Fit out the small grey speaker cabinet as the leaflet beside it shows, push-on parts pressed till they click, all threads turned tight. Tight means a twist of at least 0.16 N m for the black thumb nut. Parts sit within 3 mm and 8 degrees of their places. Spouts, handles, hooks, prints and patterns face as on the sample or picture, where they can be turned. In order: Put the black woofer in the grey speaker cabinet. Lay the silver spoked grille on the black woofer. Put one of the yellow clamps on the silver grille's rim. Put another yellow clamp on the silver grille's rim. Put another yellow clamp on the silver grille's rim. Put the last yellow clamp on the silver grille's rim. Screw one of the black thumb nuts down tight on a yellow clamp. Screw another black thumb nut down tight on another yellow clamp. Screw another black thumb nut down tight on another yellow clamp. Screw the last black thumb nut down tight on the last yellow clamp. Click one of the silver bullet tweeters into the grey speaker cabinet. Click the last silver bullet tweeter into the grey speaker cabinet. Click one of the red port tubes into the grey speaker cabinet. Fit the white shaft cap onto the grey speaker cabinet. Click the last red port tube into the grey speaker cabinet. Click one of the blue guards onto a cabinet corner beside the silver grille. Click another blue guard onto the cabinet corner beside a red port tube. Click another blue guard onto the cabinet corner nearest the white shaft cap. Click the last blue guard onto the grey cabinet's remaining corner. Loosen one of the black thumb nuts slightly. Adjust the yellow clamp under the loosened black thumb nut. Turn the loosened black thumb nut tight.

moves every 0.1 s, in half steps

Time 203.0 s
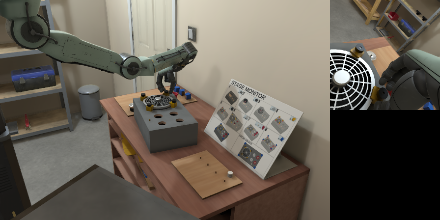C526 R499644608499600500421500562034t519529648i531583650m508582650r487548579e457589543

hold
R496498518501500498500
R492496533
R488496512
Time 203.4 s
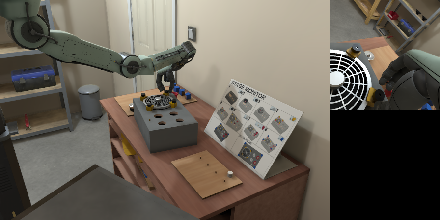C526 R498643611500600500421500562035t519529649i531583650m508582650r487548579e456587545

R484498483
R474500477t501503500
R468500483t503504500
R475498487t503506500
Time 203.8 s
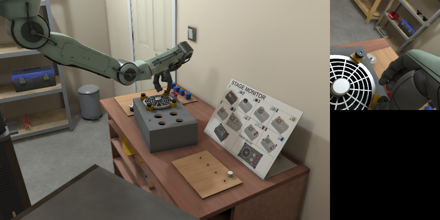C526 R494643608501600500421500562037t519526649i531583650m508582650r487548579e452596542

R490498489
R510500495500500500500
R526500500t499500500
R532502505t499499500
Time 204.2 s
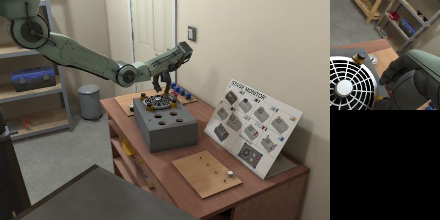C526 R495643607501600500421500562032t520531649i531583650m508582650r487548579e453596541

R528506508
R516504508t500499500
R505500503
hold
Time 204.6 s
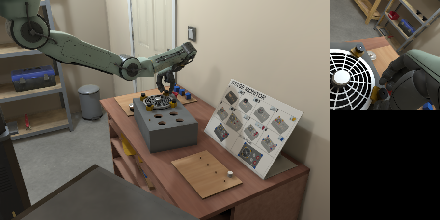C526 R498644608500600500421500562034t519530649i531583650m508582650r487548579e456590543

hold
Rt500503500i500497500m500499500
Rt500506500i500494500m500496500
R502500501i500494500
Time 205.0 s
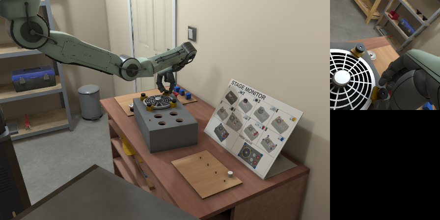C526 R498644608501600500421500562029t520533649i531580650m508581650r487548579e456590543

Rt500505500i500494500m500496501
Rt500505500i500494500m500496501
Rt500505500i500494500m500495500
Rt500500499i500499499m500494499
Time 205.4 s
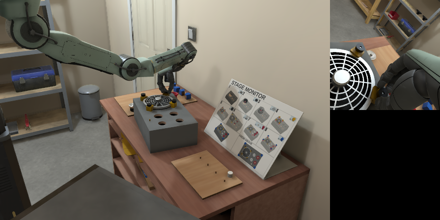C526 R499644608501600500421500562018t520538649i531574651m508575650r487548579e456590543

Rm500494499
Rt500503499i499496499m500499500
Rt501514497i499491498m500496498r500500499
Rt502523494i498487497m500493496r500500496
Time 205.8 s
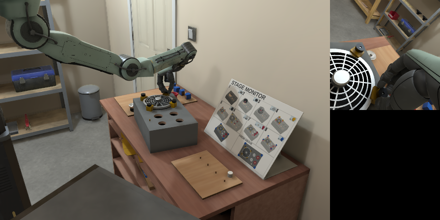C526 R499644608501600500421500562016t519538649i531573650m508572650r487548579e456590543

Rt502523493i498488496m500491496
R500500500500504500500i498488496r500500496
R498500499500522500500m499491496r500500497
R498498499500540500500t503522493i497487496r500500497
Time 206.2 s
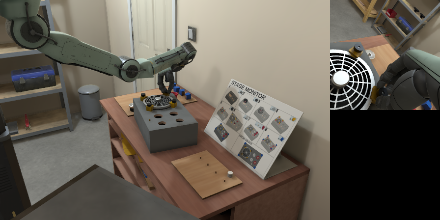C526 R499644608501600500426500567014t519540649i532572650m508572650r487548574e455593541

R500500500502550501500t503524491i497487495m499490495r500501497
R500500500502558501500t503527490i497485495m500488495r500501497
R499500502500566500500t503529489i497484494m500488494r500501497
R499500502500572500500r500501497
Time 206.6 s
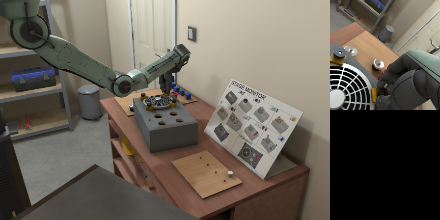C526 R499644608500600500462500592013t519540649i532572650m508572649r487549570e446608534

R499500502501578498500
R499500502501580498500t505529489r500501498
R501500503500578500500
R502500501500578500500
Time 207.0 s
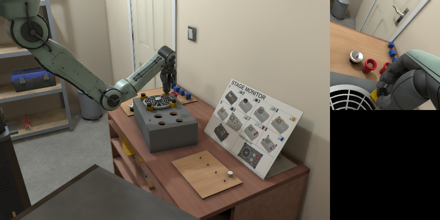C526 R498644608500600500520500598013t518540649i532571650m508572649r487551567e434620529

R502500501501578498500
R502500501501578498500
R503500502500576500500
R503500502498576499500t508529489m499487494r500501500
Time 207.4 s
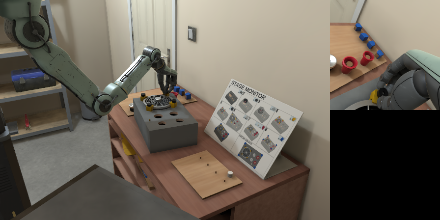C526 R498644608500600501571499571013t516540648i532571650m508573649r487551567e424625529

R504500500498578499500
R504500500498578499500
R504500500498580499500t513529489m499485494
R504500500498580499500t516529489
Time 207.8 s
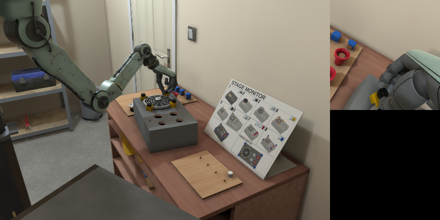C526 R498644608500600501598499520012t511541648i532569650m508573649r487552567e420624536

R506500499497582501500
R505500496497584501500
R505500496497584501500t518529489i496489496m499485493
R503500495499580502500
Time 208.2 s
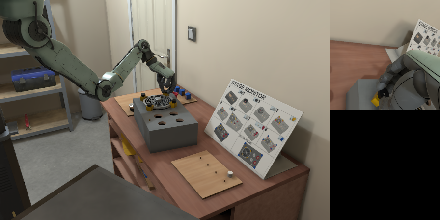C526 R498644609501600502592500460011t511541648i532566649m508574650r487552567e423615548

R502500492497554501500t520530488i497491496
hold
Rt524530488i497493497m499483492
R499500490499504502500
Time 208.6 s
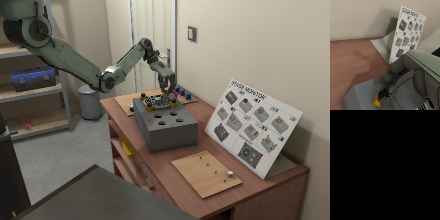C526 R499644609502600501581499441010t510541647i531565648m508574650r487552567e425610553

hold
hold
R501498491t514517495i498495498m500490496
Rt501502500i500499500m500499500
Rt500499500i500501500m500501500
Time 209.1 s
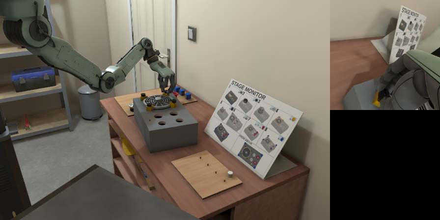C526 R499644609502600501581499441011t509540647i531565649m508575650r487552567e425609553

hold
Rt502500500i500503500m500501500
Ri500503500m500501500
Rt503497500i500507501m500505500
